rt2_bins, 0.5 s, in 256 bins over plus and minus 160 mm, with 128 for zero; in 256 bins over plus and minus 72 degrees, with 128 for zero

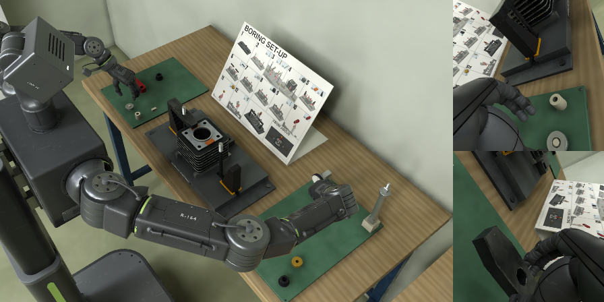R 609 -387 74, 37 -5 -93, 10 99 -1, 27, tips 12 19 104, 20 58 106, 5 58 105, -8 35 47, -18 35 43. L 396 354 67, 1 -2 -100, -57 82 -2, 41, tips 12 -12 105, 20 -66 106, 6 -66 105, -8 -34 56, -18 -32 50. Base. Camera -61 -804 1162, 40 51 -76, 79 -61 0

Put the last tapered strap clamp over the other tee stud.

0 106 170 174 127 129 94 218 128 128 128 128 128 128 128 128 128 128 128 128 128 128 128 128 128 128 128 128 128 125 128 128 128 128 128 128 128 128 128 128 128 128 128 128 128 128 128 128
